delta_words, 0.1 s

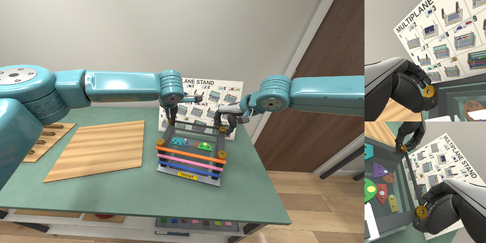R 163 339 369, 0 100 0, -46 0 89, 31, tips 15 24 124, 24 70 125, 6 70 125. L -47 339 426, 0 100 0, 29 0 -96, 31, tips 15 -24 124, 24 -70 125, 6 -70 125. Base. Head 4 39. Camera 507, 0 63 77, 100 0 0

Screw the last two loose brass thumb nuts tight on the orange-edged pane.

R away 1 ccw 18 close 1t500499500i500500500m500500500 L near 1 ccw 19 close 1t500500500i500500500m500500500 B500500500 E500500
